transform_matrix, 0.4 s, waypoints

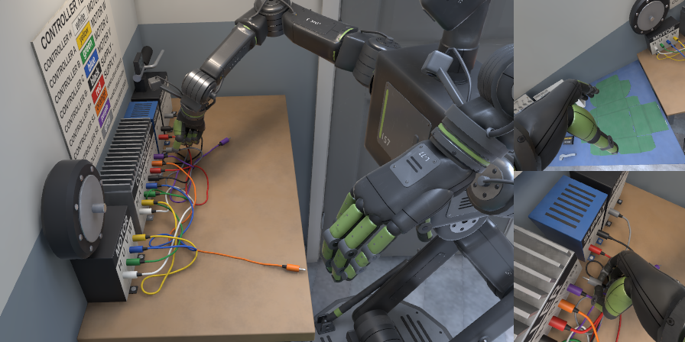R 514 -363 907, 43 29 -86, -18 -90 -39, 2, tips 17 35 106, 18 57 108, 7 45 62, -10 43 55, -22 42 50. L 329 333 1232, 0 0 -100, -100 0 0, 96, tips 15 12 123, 21 -106 124, 4 -106 125, -13 -107 122, -28 -104 102. Base. Camera 548 653 1634, -19 -76 -63, -97 26 -2
right matrix: 0.886 -0.178 0.428 0.514 -0.321 -0.901 0.290 -0.363 0.334 -0.394 -0.856 0.907; gripper: 0.002; thumb: 0.017 0.035 0.106; index: 0.018 0.057 0.108; middle: 0.007 0.045 0.062; ring: -0.010 0.043 0.055; little: -0.022 0.042 0.050
left matrix: 0.001 -1.000 -0.001 0.329 -1.000 -0.001 -0.002 0.333 0.002 0.001 -1.000 1.232; gripper: 0.096; thumb: 0.015 0.012 0.123; index: 0.021 -0.106 0.124; middle: 0.004 -0.106 0.125; ring: -0.013 -0.107 0.122; little: -0.028 -0.104 0.102
base: 0.000 0.000 0.000

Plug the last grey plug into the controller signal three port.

right matrix: 0.888 -0.177 0.425 0.524 -0.319 -0.902 0.292 -0.366 0.331 -0.395 -0.857 0.906; gripper: 0.000; thumb: 0.018 0.045 0.101; index: 0.020 0.046 0.102; ring: -0.010 0.044 0.055; little: -0.021 0.042 0.050
left matrix: 0.001 -1.000 0.000 0.329 -1.000 -0.001 -0.003 0.333 0.003 0.000 -1.000 1.232
